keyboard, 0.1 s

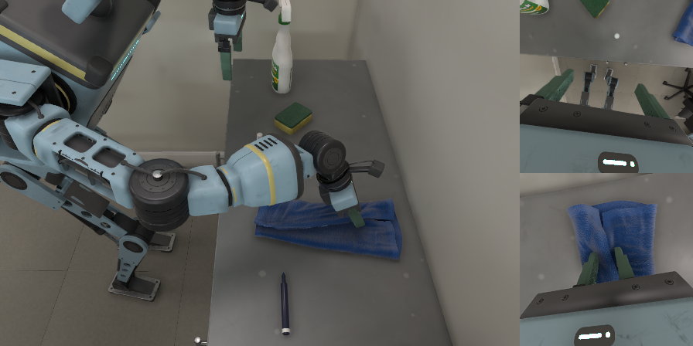R 221 727 522, 48 88 -8, 3 -11 -99, 30. L -59 515 807, 0 100 0, -15 0 -99, 110. Camera 753, 0 75 66, 100 -1 0

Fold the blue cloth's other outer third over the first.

R> f3
